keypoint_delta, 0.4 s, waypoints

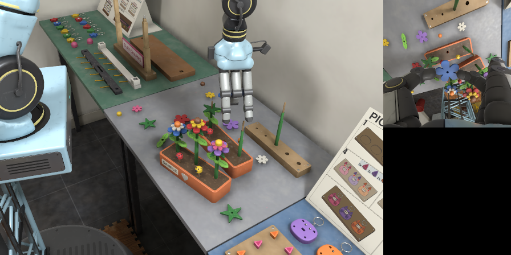R 114 577 865, 0 100 0, 16 0 -99, 44, tips 0 -36 158, 30 106 172, 0 31 160, -30 101 173. Camera 794, 1 63 78, 100 -2 0

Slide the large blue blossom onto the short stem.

R462524535499500484501500516t500502499i500505496m500496498r500500500
